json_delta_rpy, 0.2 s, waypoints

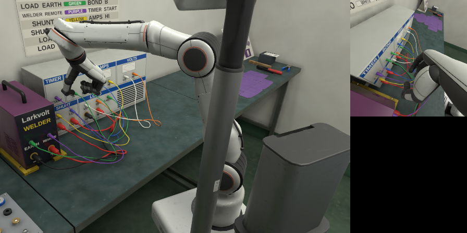R 582 325 239, 22 30 -93, 39 -90 -20, 22, tips 24 36 155, 24 97 157, 9 62 103, -14 57 92, -31 56 83. Base. Camera -440 486 717, 75 -44 -49, -47 -88 8

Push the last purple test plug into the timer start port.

{"arm": {"position": {"x": -47.7, "y": -29.8, "z": 18.1}, "rotation": {"roll": -0.6, "pitch": 1.7, "yaw": -2.5}, "grip": 0.29, "thumb": {"thumb_x": -3.0, "thumb_y": -14.0, "thumb_z": 19.0}, "index": {"index_x": -2.0, "index_y": 13.0, "index_z": 20.0}, "middle": {"middle_x": -0.2, "middle_y": 0.7, "middle_z": 1.3}, "ring": {"ring_x": -0.1, "ring_y": 0.0, "ring_z": 0.7}, "little": {"little_x": 0.3, "little_y": 0.1, "little_z": 0.5}}, "base": {"forward": 0.2, "left": -0.6, "turn_left": 0.0}}
